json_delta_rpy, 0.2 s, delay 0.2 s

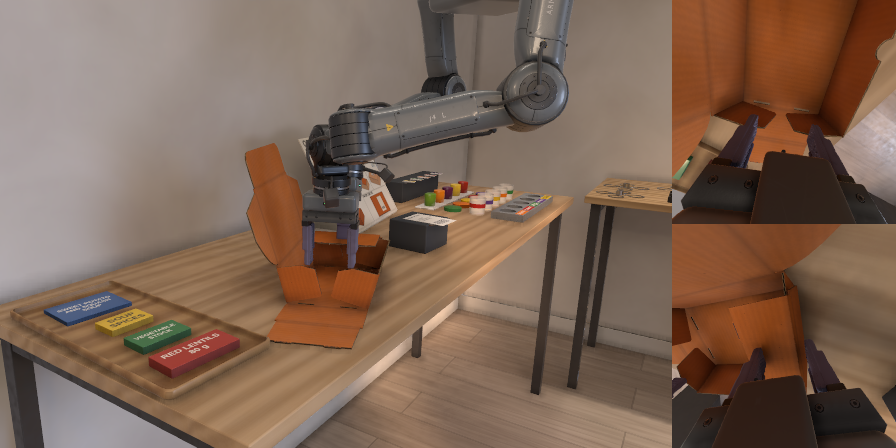R 289 -43 87, 9 19 -98, -42 -88 -21, 55. L 375 155 96, 0 0 -100, -91 42 0, 69. Base. Camera 612 1085 402, -25 -94 -24, -97 25 2

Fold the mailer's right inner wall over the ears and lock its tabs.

{"left": {"position": {"x": 2.5, "y": -2.0, "z": -5.0}, "rotation": {"roll": 0.3, "pitch": 0.3, "yaw": -0.5}, "grip": 0.87}}
